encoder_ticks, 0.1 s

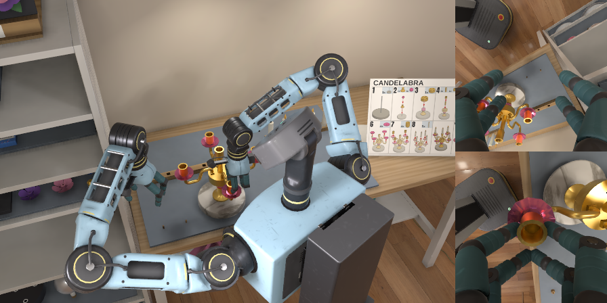R joints 138 27 -123 124 122 -64 105, 348 -73 215, 3 -1 -100, 89 -46 3, 22, tips 18 -18 130, 19 20 131, -19 5 126, -19 -5 126. L joints 125 62 -90 115 -61 104 93, 383 221 359, 6 -9 -99, 81 58 -1, 65, tips 18 40 131, 19 -41 131, -19 -40 131, -19 40 131. Torso joints 647. Base. Camera -411 583 1285, 57 -46 -68, -65 -76 -3
3619,2358,653,3464,3437,1319,3244,22,18,-18,130,19,20,131,-19,5,126,-19,-5,126,3470,2753,1019,3352,1349,3229,3110,65,18,40,131,19,-41,131,-19,-40,131,-19,40,131,647,0,0,2048

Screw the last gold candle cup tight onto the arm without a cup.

3679,2308,611,3472,3497,1375,3606,8,18,8,117,19,-19,108,-19,-18,109,-19,18,109,3470,2753,1019,3353,1349,3229,3110,65,19,41,131,19,-41,131,-19,-40,131,-19,40,131,647,0,0,2048
